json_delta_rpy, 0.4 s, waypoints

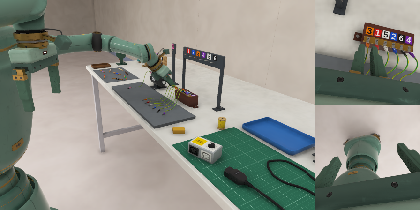R 386 -142 215, 0 0 -100, 0 -100 0, 110. L 674 439 75, 54 36 -76, 55 -83 -1, 12. Base. Camera 719 -647 416, -10 92 -38, 99 10 0

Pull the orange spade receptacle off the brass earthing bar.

{"right": {"position": {"x": 0.2, "y": -0.1, "z": -0.1}}, "left": {"position": {"x": 12.6, "y": 8.4, "z": -18.5}, "rotation": {"roll": 0.0, "pitch": 0.1, "yaw": 0.0}}, "base": {"forward": 0.0, "left": -0.2, "turn_left": 0.0}}
